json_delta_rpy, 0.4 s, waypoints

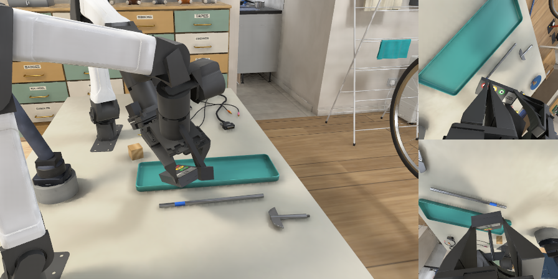R 325 -116 118, -3 37 -93, -86 -49 -17, 54. L 310 22 137, 37 -29 -88, 55 -70 46, 3. Camera 334 -670 477, 6 89 -46, 100 -7 0

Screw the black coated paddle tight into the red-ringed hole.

{"right": {"grip": 0.58}, "left": {"position": {"x": 5.0, "y": -7.8, "z": 4.7}, "rotation": {"roll": 3.4, "pitch": -3.1, "yaw": -9.0}, "grip": 0.58}}
